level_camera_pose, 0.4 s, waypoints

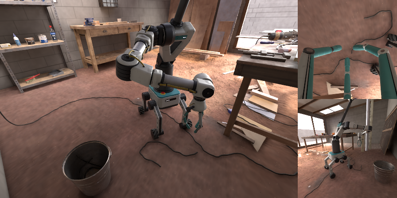R 246 569 597, 0 100 0, -13 0 99, 35, tips 0 -24 199, 21 12 200, -21 12 199. Base. Camera 1009, -1 52 85, 100 3 0
R561642399500600500487500599035t500500500i500500500m500500500 B500500500

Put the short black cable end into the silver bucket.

R561642399500600500487500599036i500500499 B519579505
